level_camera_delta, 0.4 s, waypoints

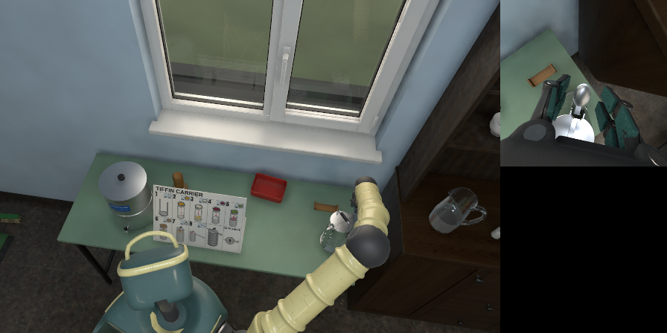R 544 1482 818, 21 97 13, 51 0 -86, 56. Base. Camera 1735, 3 82 57, 100 -4 0

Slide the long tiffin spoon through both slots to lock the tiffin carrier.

R523425514 B500500500
